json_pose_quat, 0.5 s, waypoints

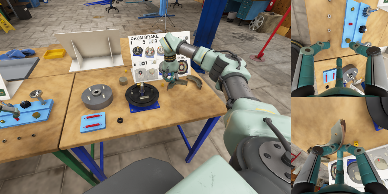R 555 -503 89, -4 -20 -98, 99 11 -6, 1, tips 0 -11 146, 5 5 144, -5 5 144. L 636 268 164, 42 4 -91, 85 33 40, 56, tips 0 36 147, 31 -18 146, -31 -18 147. Base. Head -31 45. Camera 97 -44 575, 61 -37 -71, -52 -86 0
{"right": {"position": [0.555, -0.503, 0.089], "rotation": [0.051, 0.662, 0.743, -0.088], "gripper": 0.001, "thumb": [0.000, -0.011, 0.146], "index": [0.005, 0.005, 0.144], "middle": [-0.005, 0.005, 0.144]}, "left": {"position": [0.636, 0.268, 0.164], "rotation": [0.164, 0.561, 0.800, 0.137], "gripper": 0.056, "thumb": [0.000, 0.036, 0.147], "index": [0.031, -0.018, 0.146], "middle": [-0.031, -0.018, 0.147]}, "base": [0.000, 0.000, 0.000], "head": [-0.543, 0.779]}

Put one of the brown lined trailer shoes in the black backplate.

{"right": {"position": [0.565, -0.395, 0.189], "rotation": [0.082, 0.399, 0.911, -0.061], "gripper": 0.033, "thumb": [0.000, 0.017, 0.126], "index": [-0.025, -0.015, 0.115], "middle": [0.024, -0.014, 0.115]}, "left": {"position": [0.636, 0.269, 0.164], "index": [0.031, -0.018, 0.147]}}
